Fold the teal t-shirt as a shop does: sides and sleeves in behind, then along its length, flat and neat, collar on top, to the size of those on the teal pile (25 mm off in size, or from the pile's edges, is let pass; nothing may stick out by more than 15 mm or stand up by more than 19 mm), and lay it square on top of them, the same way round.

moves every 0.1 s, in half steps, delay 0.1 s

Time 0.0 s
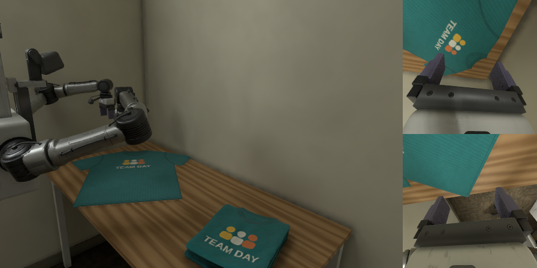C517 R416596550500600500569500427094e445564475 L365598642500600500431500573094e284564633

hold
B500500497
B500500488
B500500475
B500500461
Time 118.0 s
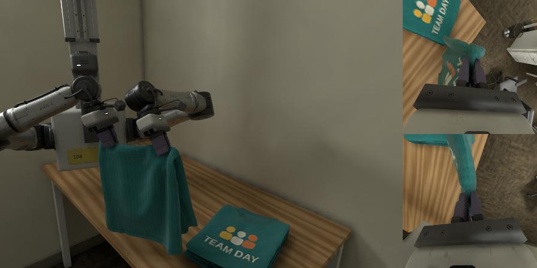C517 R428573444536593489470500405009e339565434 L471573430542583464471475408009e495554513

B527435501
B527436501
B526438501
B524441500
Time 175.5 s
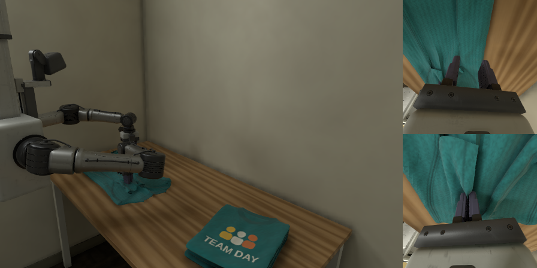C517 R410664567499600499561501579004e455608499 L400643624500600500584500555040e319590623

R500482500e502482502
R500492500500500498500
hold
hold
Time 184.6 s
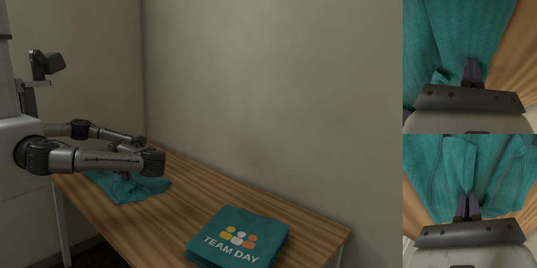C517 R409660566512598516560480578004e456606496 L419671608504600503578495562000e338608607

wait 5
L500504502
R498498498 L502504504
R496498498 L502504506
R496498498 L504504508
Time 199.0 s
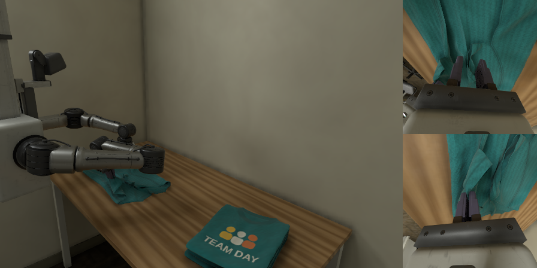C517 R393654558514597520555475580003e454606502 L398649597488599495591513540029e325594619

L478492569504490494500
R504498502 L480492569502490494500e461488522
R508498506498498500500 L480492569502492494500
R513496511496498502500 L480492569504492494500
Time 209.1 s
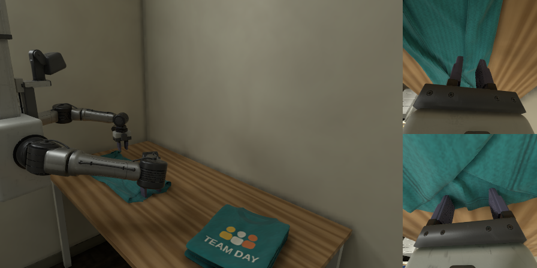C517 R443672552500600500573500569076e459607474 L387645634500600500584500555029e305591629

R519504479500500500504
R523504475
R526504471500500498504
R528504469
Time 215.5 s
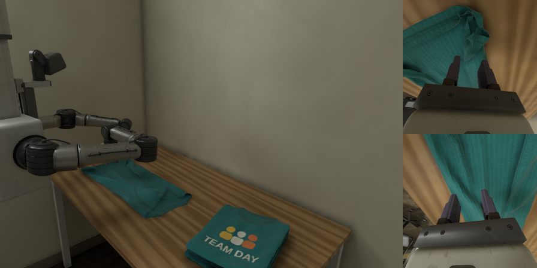C517 R380648590489599512574500567044e442602526 L390656643500600500597500523038e310598627

R441524551504506504500
R441524551506506504500
R441524551506504504500
R448522545506504504500
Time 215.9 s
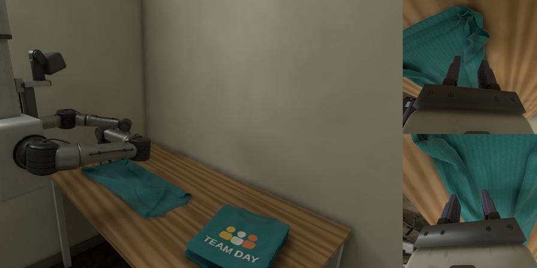C517 R366654602486598516577500564044e432607537 L389656643500600500597500523038e310598627

R454520540504504502500
R464516532504504502500
R473512527
R483508517502502502500
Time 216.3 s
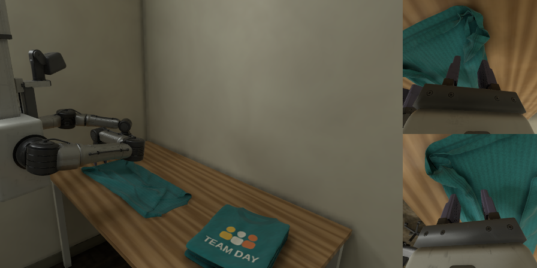C517 R359657608485597518578500563044e425610543 L389656643500600500597500523038e310598627

R490506509
R496502504
hold
R500500500
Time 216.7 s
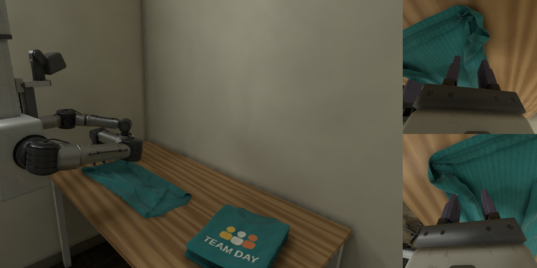C517 R358658609485597519578500562044e423611544 L390656643500600500597500523038e310598627

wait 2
R500504500 L500506500
R500510500 L500512502
R500520500e498506500 L500520502
R498526502e498506500 L500528504
R498530502 L500534504
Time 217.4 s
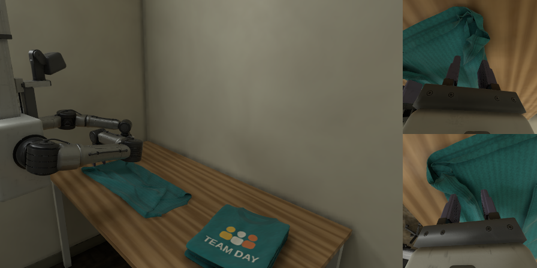C517 R358661610485597519578500562044e423612544 L389659644499600500597500523038e311600626

R500530502 L500534504
R500530500 L500532504
R500530500 L500532502
R498524500 L500524502
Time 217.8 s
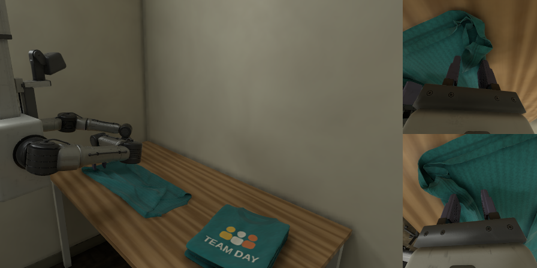C517 R358667610485597518578500562044e422615543 L389666644499600500597501523038e312605625

R498514500502500500496 L500516502
R498506500 L500508502500500498497
R496502496 L500502500500500500505
R494500494500500500496 L500500500500500500500
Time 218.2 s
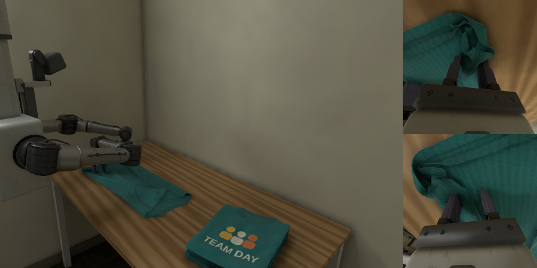C517 R357670610485597519578500562040e422617543 L389669645500600500597500523038e312606625

R492500494 L500500500
R492500496498500500496 L500500500500500500496
R492500496
R494500496500500500496 L500500500500500500496
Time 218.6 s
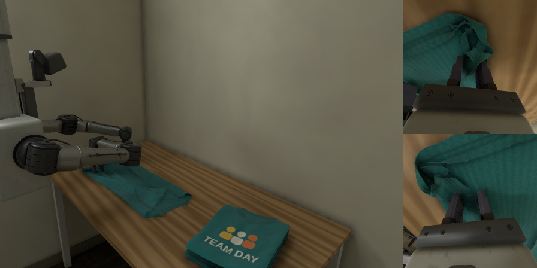C517 R356670609485597519578500562032e421617543 L389669645500600500597500523029e312606625

R494500494
R494500494500500500496 L500500500500500500496
R492500496
R492500496500500500496 L498500500500500500496
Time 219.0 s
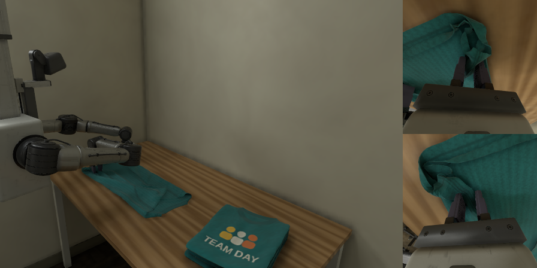C517 R355670607485597519578500562024e421617544 L389669645500600500597500523021e312606625

R494500496
R498500498500500500496 L500500500500500500496
hold
R500500500500500500496 L500500500500500500497
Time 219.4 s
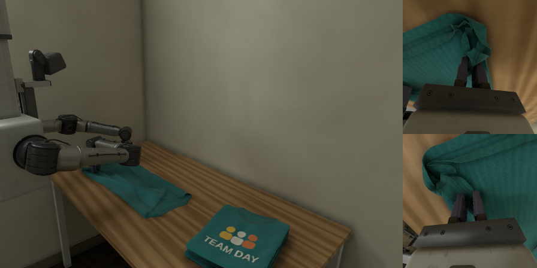C517 R354670607485597519578500562016e421617544 L389669645500600500597500523013e312606625

L500500500
R500500500500500500497 L500500500500500500497
R500500500
R500500500500500500497 L500500500500500500497
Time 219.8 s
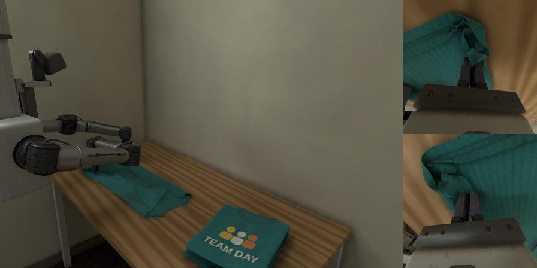C517 R354670607485597519578500562007e421617544 L389669645500600500597500523004e312606625

R500496500 L500496500500498500500
R498492498500500502500 L498490502500496498500
R496482498498498502500 L498478504502492498505
R494474496496496504500 L500466506502486496500e492474508
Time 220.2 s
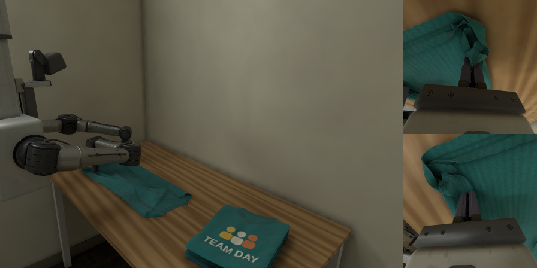C517 R353668606484597518578501563003e421616544 L389667645501600500597499526003e311605626

R490468493496494504500 L499460510502482494500
R488466491496494504500 L499458516502480494500
R482470491496494506500 L501464518502480494500
R479474489496494506500 L503466520502480494500
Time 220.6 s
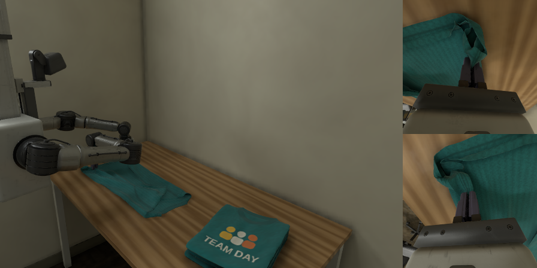C517 R351662605481597515576505565003e421614544 L389660647504600502593495537004e309600627

R477480487496496504500 L503474524502480494500
R477484487496496504500 L505480526502482494500
R481490489498496504500 L503486522502486496500
R488494493 L503490514502492498500
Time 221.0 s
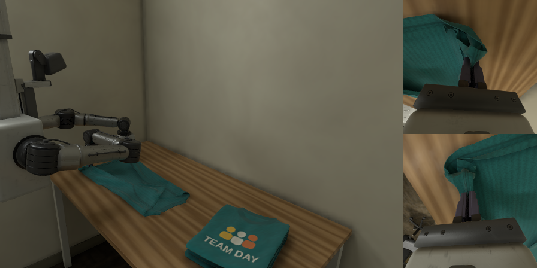C517 R346658602477597511573509568003e420613545 L390654653508600505586491550004e308598628

R494498496498498502500 L502496506502496498500
hold
R498500500 L500500502
hold
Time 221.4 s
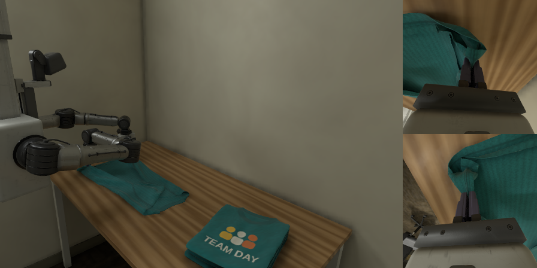C517 R345657602476597510572510568003e420613545 L390654653509599506585490552004e308598628

hold
hold
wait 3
R496502496e502492500 L500500500498500500500
R490504491500500502500e500498500 L500502502494500498500
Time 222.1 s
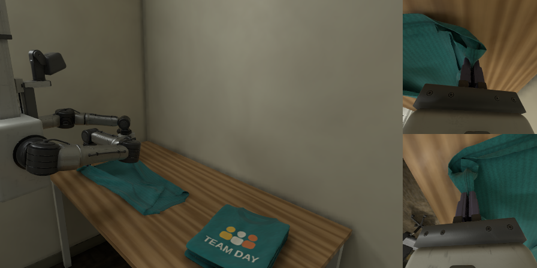C517 R345658601476597510572510568003e420613546 L390654653509599505585490552004e309598628

R481510483498500504500 L502504504492498494500
R473516477496500506500 L502506504489498489500
R469520472496500504500 L502506502487500487500
R471524474496500502500 L502508504485500487500
